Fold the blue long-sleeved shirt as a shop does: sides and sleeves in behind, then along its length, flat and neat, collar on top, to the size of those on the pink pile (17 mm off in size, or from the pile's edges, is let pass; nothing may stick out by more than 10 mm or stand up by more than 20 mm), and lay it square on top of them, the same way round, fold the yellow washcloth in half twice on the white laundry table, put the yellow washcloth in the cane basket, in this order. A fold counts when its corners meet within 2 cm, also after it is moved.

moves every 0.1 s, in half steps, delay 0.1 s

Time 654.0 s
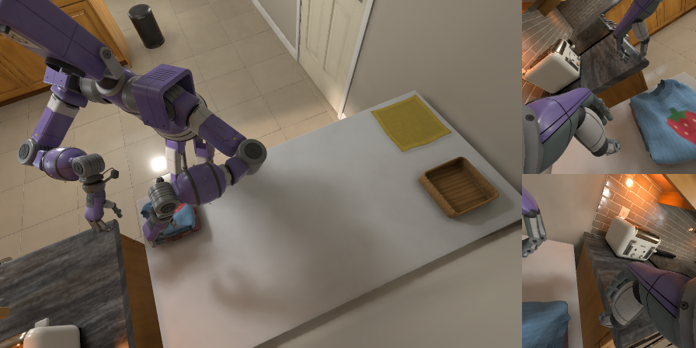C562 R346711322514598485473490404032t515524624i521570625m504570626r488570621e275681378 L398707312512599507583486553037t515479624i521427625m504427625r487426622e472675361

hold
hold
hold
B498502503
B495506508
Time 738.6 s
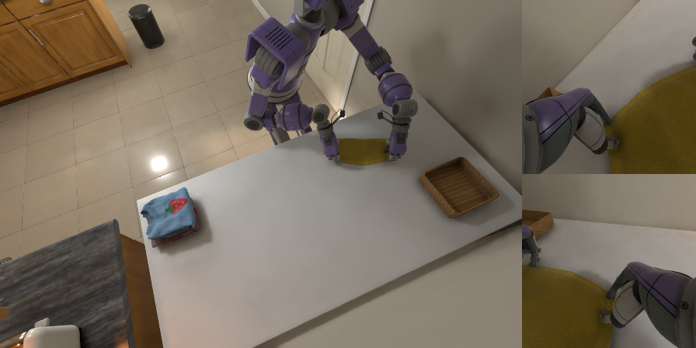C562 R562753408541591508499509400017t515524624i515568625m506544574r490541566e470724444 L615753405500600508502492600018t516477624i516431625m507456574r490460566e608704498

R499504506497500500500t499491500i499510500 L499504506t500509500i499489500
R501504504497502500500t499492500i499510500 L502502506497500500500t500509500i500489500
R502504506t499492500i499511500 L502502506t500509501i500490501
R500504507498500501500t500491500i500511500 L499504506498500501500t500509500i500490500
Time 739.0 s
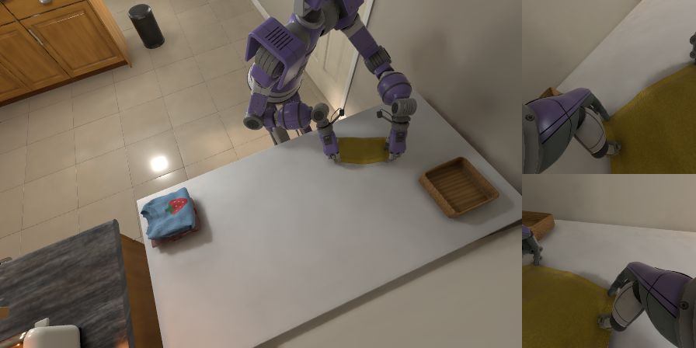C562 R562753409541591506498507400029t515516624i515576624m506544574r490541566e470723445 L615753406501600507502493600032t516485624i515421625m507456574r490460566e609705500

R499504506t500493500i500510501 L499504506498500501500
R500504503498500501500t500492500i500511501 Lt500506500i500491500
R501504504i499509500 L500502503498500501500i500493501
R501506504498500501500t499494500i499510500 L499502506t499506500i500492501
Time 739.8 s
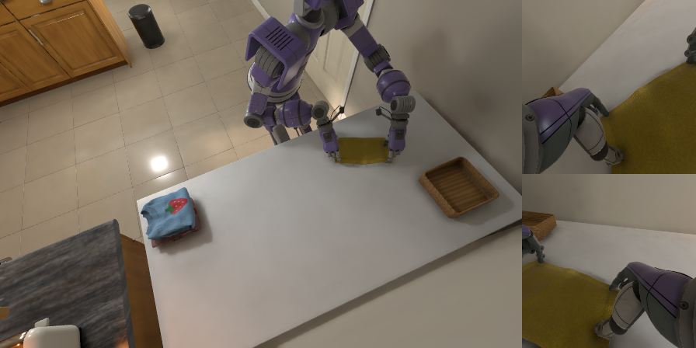C562 R562753412540591505499506400047t515505624i515590625m506544574r490541566e469723446 L615753409500600505502495600045t515494624i515412626m507456574r490460566e609705503

R500504503498500501500t500501500i499501500e498500491 L500504507t500498500
R501504504t500500501 L500504507498500501500t500502500i500499500
R501504504t500498501i500499501 L500504507t500505500i500498500
R499504506i500499501 L499504506i500499500
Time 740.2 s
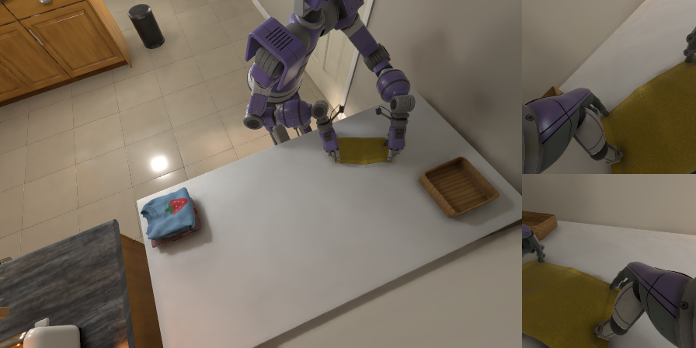C562 R562753413540592504499505400046t515506625i515591625m506544574r490541566e469723445 L615753410500600504502496600044t515493624i515410625m507456574r490460566e609706505

R500504507500500500500t500494500i500501501 L499504506t500508500i500496500
R500504507t500493499i500503500 L500504507i500497500
R500504507t499490499i500505500 L500504507t501511500i501493500
R500504507t499490499i500506500 L500504507t501508500i501496500
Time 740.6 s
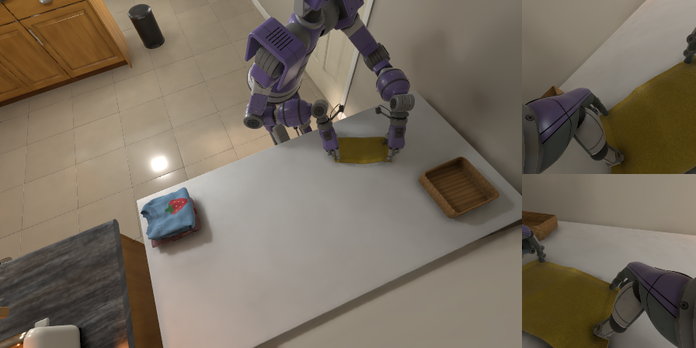C562 R562753414540591504499504400051t516502625i516592626m506544574r490541566e469723446 L615753411500600504502496600051t515498624i515408625m507456574r490460566e609706506

R500504507498502501500t498490499i499507499 L500502507t501511499i501492499
R502504506 L499504506t500508499i500493499
R501504502500500500500i499505499 L500504503i500494499
Rt499500500i500501500
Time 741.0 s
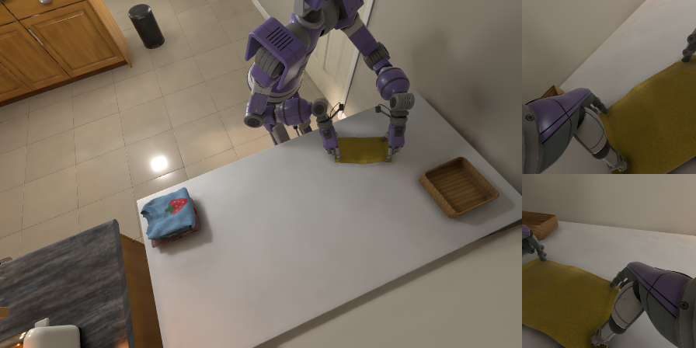C562 R562753415540592503498504400063t515493624i515598625m506544574r490541566e469723448 L615753412500600504502496600065t516509624i515402625m507456574r490460566e609706507

Rt500508501i500494501m500500499r500500499 Lt500495501i500505501
Rt500515502i500487502m500500497r500500497 Lt500485503i500514502m500500498r500500498
Rt501522502i500479502 Lt500476503i501523502m500500497r500500497
Rt500516501i500483501m500500497r500500497 Lt500476502i501524501m500500497
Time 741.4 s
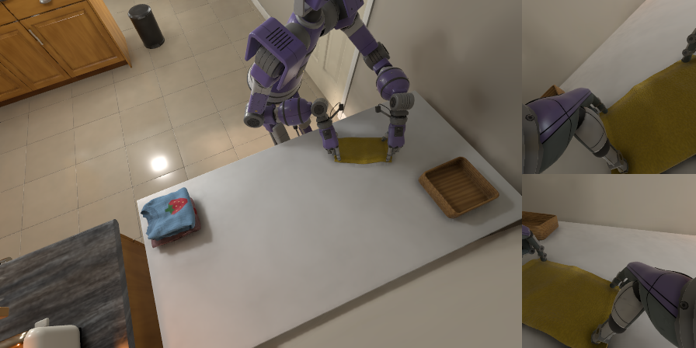C562 R562753415541591503498504400046t515505626i516589627m506544571r490541564e469723447 L615753412500600504502496600049t515498626i515412627m507456572r490460564e609706507

Rt500506500i500493500m500500497r500500497 Lt501485501i501514500m500500497r500500497
R500506500t499498499i499502499m500500497r500500497 Lt500496499i500502499m500500497r500500497
Rt499496499i499504499m500500497r500500497 Lt501492497i500505498m500500497
Rt499496499i499505499m500500497r500500497 Lt501495497i500502498m500500497r500500497
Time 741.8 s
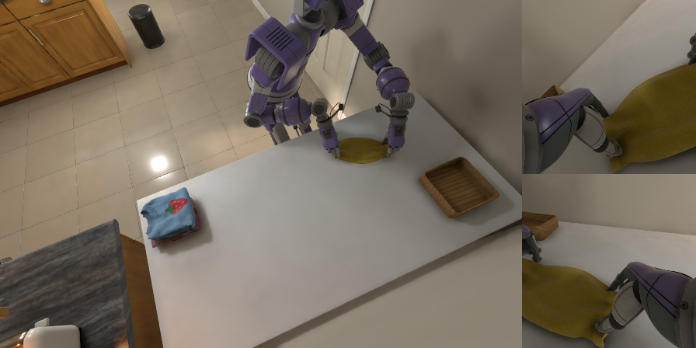C562 R562753415541591503498504400037t516511626i516581627m506544568r490541561e469723448 L615753412500600504502496600032t515487627i516424626m507456569r490460561e609706507

Rt499498499i499502499r500501498 L500504500497500500500t501497498i500500499m500500497
Rm500500501r500501500 Lt500495499i500504499r500499498
Rt499501499r500500502 Lt500496500i500503500m499500500r500499500
Rt499502500i500499500m500500503r500499503 Lt500497500i500502500m500500502r500499502
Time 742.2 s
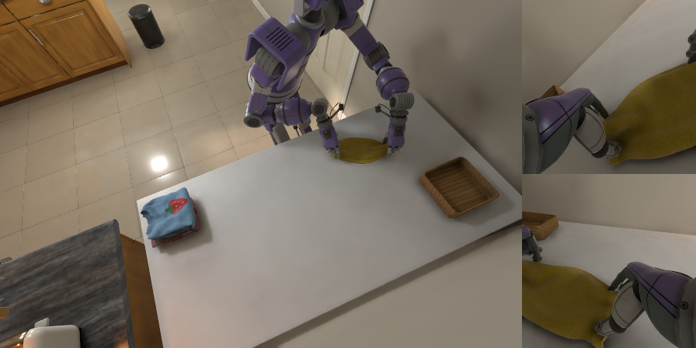C562 R562753415540591503498504400040t516508624i515583626m506544567r490542559e469723448 L615753412500600504502496600026t515483624i516428625m507456566r490459558e609706508

Rm500500503r500499503 Lm500500503r500500503
R500500500500500500500m500500503r500500503 Lm500500503
Lm500500503r500501502
Rm500500502 Lr500501502
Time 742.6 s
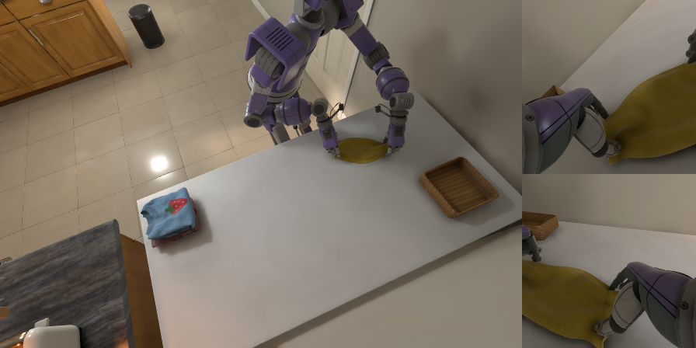C562 R562753415541591503498504400039t516510625i516583626m506544571r490541563e469723448 L615753412500600504502496600024t515482624i516429625m506456570r490459561e609706508

hold
Lm500500501
R500500500
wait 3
Rt499500500i499500500r500499501 Lt500500501r500500501
Rt499494501i499506501m500500501 Lt500508502i499490502m500500501
Rt499486500i499515500m500500502r500500502 Lt500521501i499479502m500500502r500500502
Rt500482499i500517499r500500502 Lt500527499i500471499m500500503r500500502
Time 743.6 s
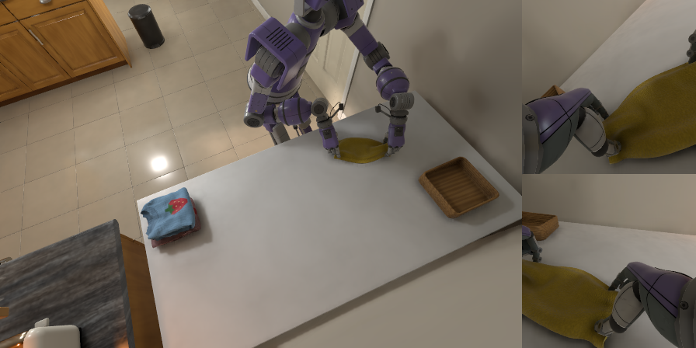C562 R562753415541591503498504400044t515507625i515586627m506544573r490540564e469723448 L615753412500600504502496600030t515485626i515423626m506456572r490460564e609706508

Rt500485498i500515497 Lt500524497i500475497r500500502
Rt500489498i501510497 L500506500t500516496i501482495
Ri501507498 Lt500509497i500489497
Lt500506498
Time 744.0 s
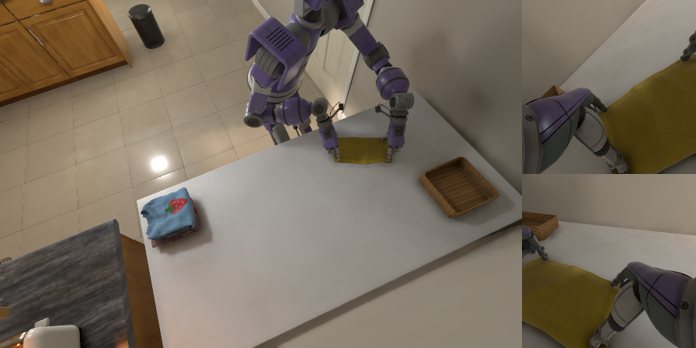C562 R562753415540591503498504400068t515489623i515601625m506544574r490540566e469723448 L615753412500600504502496600071t515511623i515395623m506456574r490460566e609706508

Li500498500
Ri499500500 Lt500500499i500505502
Ri500498501 Lt500498501i500507503
Rt500501500i500497501 Lt500496501
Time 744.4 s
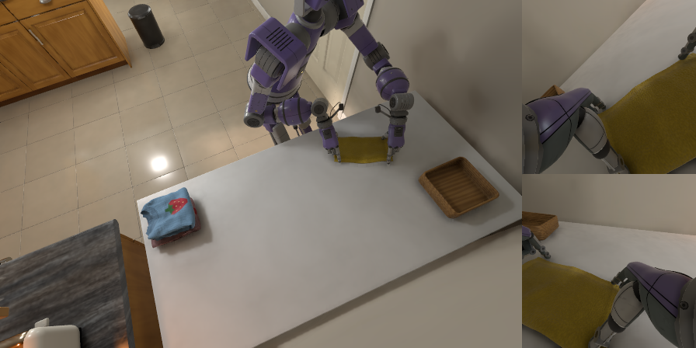C562 R562753415540591503498504400072t515487623i515605624m506544574r490540566e469723448 L615754412500600503502497600074t515515621i515396624m506456574r490460566e609706508

Rt500503501i500498501 Lt500491503i500504501
Lt500484505i500511503m500500497r500500498
Lt500479504i500516503r500500497
Lt500486503i500509502m500500497
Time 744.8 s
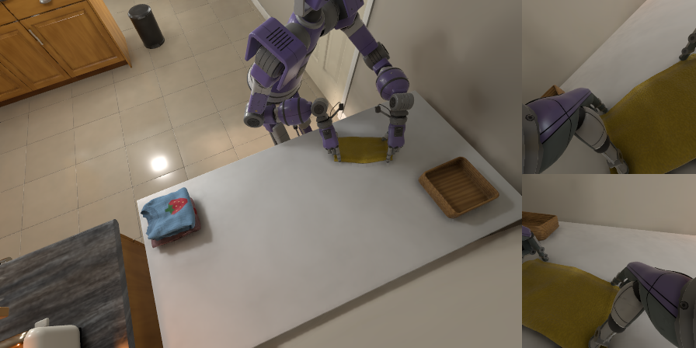C562 R562753415541591503498504400069t515490624i515602625m506544574r490540566e469723448 L615753412500600503502497600057t514504625i515407627m506456572r490460564e609706508

Rt500499500i500503499 Lt501493501i500502500m500500498r500500498
R499502498t500498500 L499502498t501502500i500494499m500501500r500500501
Ri500503499 L499500498t501509498i500488497m500500502r500500502
R500496497 L499494498t501512497i500486497m500500504r500500503
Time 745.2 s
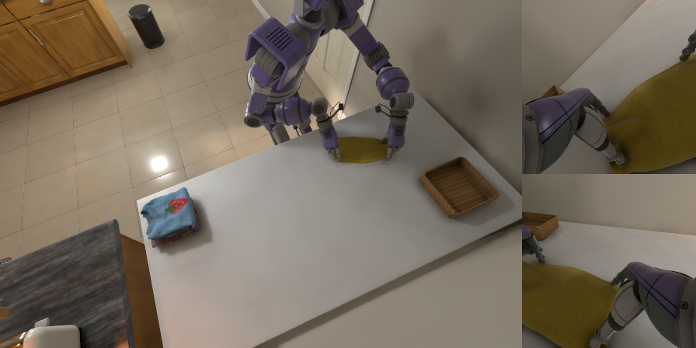C562 R562753415541591503498504400071t515489623i515604624m506544574r490540566e468723448 L615753412500600504502496600054t514501626i515407627m506457571r490460563e609706507

R500488497 L500488500t501512497
R500482500e504502489 L501482502t500508498
R501476502e506502478 L500476500t500503499
R500468500e508504474 L500470500t499500500
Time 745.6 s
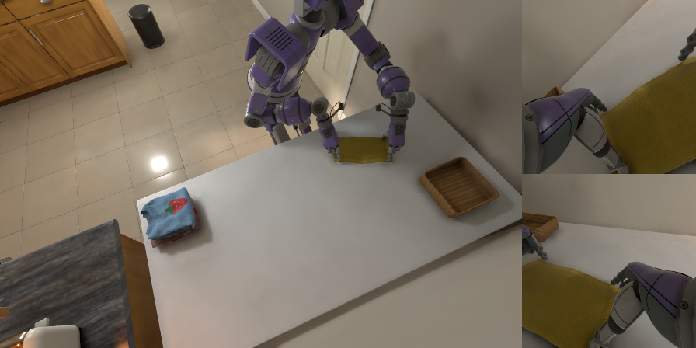C562 R562749415541591503498504400072t515488623i515605624m506544574r490540566e469723445 L615749412500600503502497600072t515513623i515396624m506456575r490460566e610705508

R500466500e511504484 L500464500t500499500
R500464500e515504493 L500462500
R501466502e514504499 L500464500
R500472500e514504499 L500472500
